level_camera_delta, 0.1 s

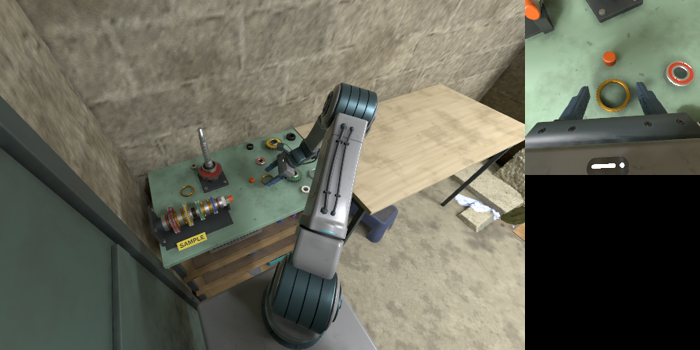R 26 718 616, -71 71 -3, -3 1 100, 72. Camera 747, 0 75 66, 100 0 0

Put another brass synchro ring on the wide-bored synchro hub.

R498511501500500500500
